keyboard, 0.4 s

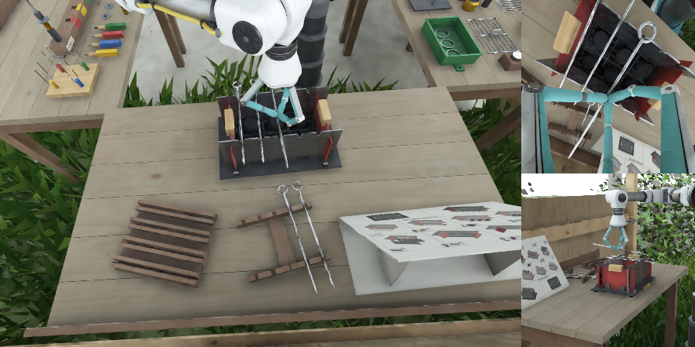R 23 526 409, 0 100 -1, 99 0 13, 1, tips 0 -8 166, 4 3 168, -5 3 167. Base. Camera 697, -4 89 45, 100 4 0

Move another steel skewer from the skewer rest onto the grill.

> a1 f36 w36 e1
